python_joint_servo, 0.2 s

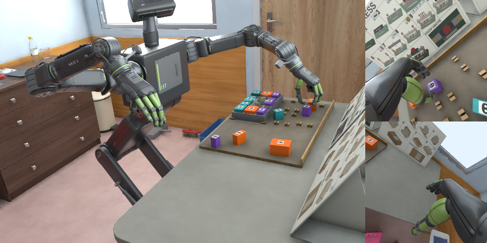R joints 34 107 -8 110 102 -74 18, 377 -441 251, 0 0 -100, 100 0 0, 96, tips 15 -12 123, 21 106 124, 4 106 125, -13 107 122, -28 104 102. L joints 99 50 -100 91 69 -60 48, 599 259 79, 0 0 -100, -100 0 0, 40, tips 15 -19 124, 24 -74 125, 6 -74 125, -10 -40 66, -22 -39 60. Torso joints 339. Camera 1075 -1122 658, -58 70 -41, 79 60 -10
right.servo_j([0.596, 1.862, -0.140, 1.924, 1.789, -1.296, 0.309])
right.gripper.move(0.096)
right.move_thumb(0.015, -0.012, 0.123)
right.move_index(0.021, 0.106, 0.124)
right.move_middle(0.004, 0.106, 0.125)
right.move_ring(-0.013, 0.107, 0.122)
right.move_little(-0.028, 0.104, 0.102)
left.servo_j([1.730, 0.871, -1.745, 1.586, 1.205, -1.041, 0.845])
left.gripper.move(0.040)
left.move_thumb(0.015, -0.019, 0.124)
left.move_index(0.024, -0.074, 0.125)
left.move_middle(0.006, -0.074, 0.125)
left.move_ring(-0.010, -0.040, 0.066)
left.move_little(-0.022, -0.039, 0.060)
torso.move(0.339)

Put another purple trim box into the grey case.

left.servo_j([1.735, 0.861, -1.788, 1.581, 1.202, -1.018, 0.871])
left.move_ring(-0.010, -0.040, 0.065)
left.move_little(-0.021, -0.039, 0.059)
